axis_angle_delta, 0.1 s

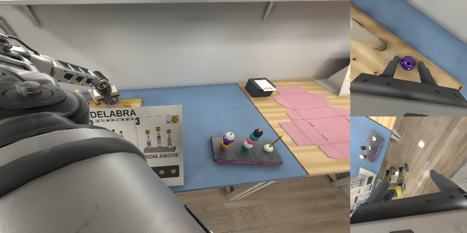R 346 -312 523, 0 0 -100, 0 -100 0, 110. L 245 722 25, 14 40 -90, 94 -35 0, 52. Base. Head 44 48. Camera 97 55 516, 48 47 -74, 70 -72 0

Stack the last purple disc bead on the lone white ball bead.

left position: 0.0 0.0 0.0; gripper: 2.8
base: 0.0 0.0 0.0
head: -0.1 0.0
